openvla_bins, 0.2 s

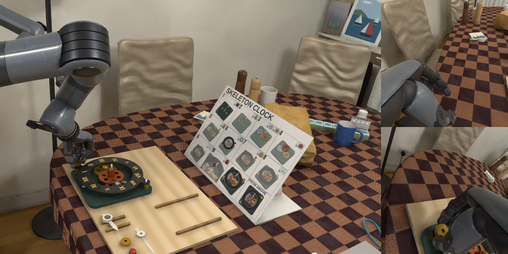R -353 104 1210, -9 89 44, 31 -40 86, 19, tips 17 28 124, 25 63 125, 6 63 125, -13 40 67. L -426 -120 1401, 35 93 13, -38 27 -88, 13, tips 16 -26 123, 25 -67 125, 6 -43 74, -13 -40 67. Base. Camera 736, 11 -89 -44

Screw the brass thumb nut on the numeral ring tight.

127 127 129 121 198 164 6 129 135 126 128 124 127 128 126 127 128 128 126 128 128 128 128 128 128 36 128 128 128 128 128 128 128 128 128 128 128 128 128 128 128
